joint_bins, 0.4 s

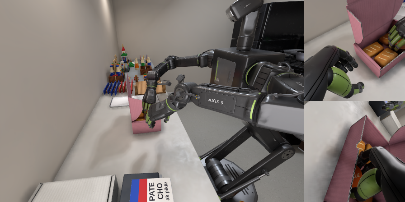R joints 79 42 -88 103 86 -49 -28, 485 -74 866, 20 -4 -98, 13 99 -2, 50, tips 15 14 125, 21 78 125, 4 80 126, -12 73 122, -27 75 109. L joints 101 65 -104 120 81 -43 54, 455 157 956, -11 -39 -91, -97 25 1, 36, tips 15 -22 124, 21 -73 125, 4 -72 126, -13 -73 121, -28 -74 109. Torso joints 372. Base. Camera 518 688 1312, -6 -90 -44, -99 9 -5

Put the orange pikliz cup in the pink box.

128 128 128 128 128 128 128 133 128 123 128 128 130 128 128 130 128 128 128 128 128 128 128 128 128 128 128 128 128 128 96 128 128 128 128 128 128 128 128 128 128 128 128 128 128 128 128 128 128 128
